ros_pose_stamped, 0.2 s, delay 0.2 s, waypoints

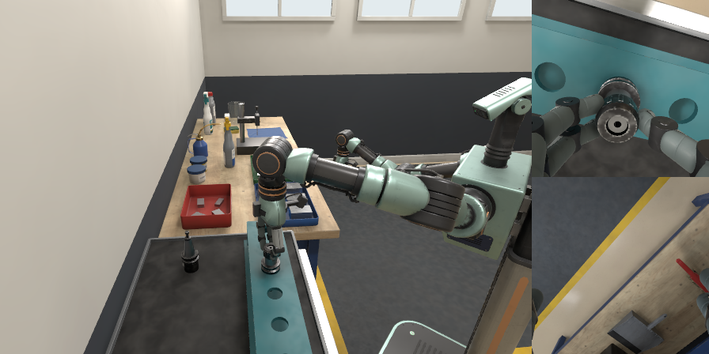R 656 -238 843, 0 0 -100, 0 100 0, 126, tips 0 -75 146, 12 74 147, -12 74 147. L 388 659 1108, 1 0 -100, -84 54 -1, 25, tips 0 20 144, 12 -21 146, -12 -21 146. Camera 14 1132 1594, 57 -69 -44, -77 -64 0
right_pose: {position: {x: 0.6561, y: -0.2375, z: 0.8425}, orientation: {x: 0.000, y: -1.000, z: 0.001, w: 0.001}}
right_gripper: {position: 0.1261}
right_thumb: {thumb_x: 0.0000, thumb_y: -0.0749, thumb_z: 0.1456}
right_index: {index_x: 0.0115, index_y: 0.0736, index_z: 0.1467}
right_middle: {middle_x: -0.0115, middle_y: 0.0736, middle_z: 0.1467}
left_pose: {position: {x: 0.3875, y: 0.6589, z: 1.1078}, orientation: {x: -0.478, y: 0.878, z: -0.001, w: 0.005}}
left_gripper: {position: 0.0245}
left_thumb: {thumb_x: 0.0000, thumb_y: 0.0204, thumb_z: 0.1444}
left_index: {index_x: 0.0115, index_y: -0.0213, index_z: 0.1459}
left_middle: {middle_x: -0.0115, middle_y: -0.0212, middle_z: 0.1458}

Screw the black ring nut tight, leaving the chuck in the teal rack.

right_pose: {position: {x: 0.6563, y: -0.2371, z: 0.8423}, orientation: {x: 0.000, y: -1.000, z: 0.000, w: 0.001}}
left_pose: {position: {x: 0.3885, y: 0.6597, z: 1.1045}, orientation: {x: -0.054, y: 0.999, z: 0.000, w: 0.001}}
left_gripper: {position: 0.0102}
left_thumb: {thumb_x: 0.0000, thumb_y: -0.0082, thumb_z: 0.1296}
left_index: {index_x: 0.0115, index_y: 0.0019, index_z: 0.1365}
left_middle: {middle_x: -0.0115, middle_y: 0.0023, middle_z: 0.1367}
